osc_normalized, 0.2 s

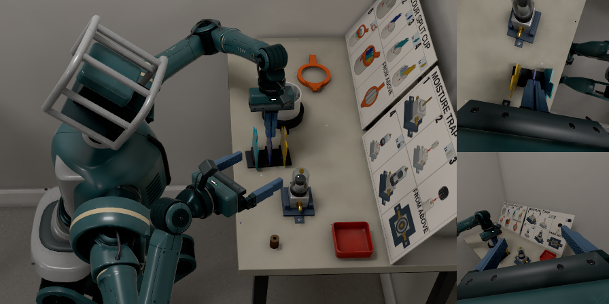R 352 -195 1219, 79 59 -12, 61 -77 20, 110. L 424 156 957, 1 -29 -96, -100 -6 1, 2. Base. Camera 248 -1083 2274, 4 66 -75, 100 -4 1

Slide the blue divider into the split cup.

[0.000, 0.000, 0.000, 0.000, 0.000, 0.000, -1.00, 0.000, 0.002, 0.188, 0.000, 0.000, 0.000, 0.99, 0.000, 0.000, 0.000]
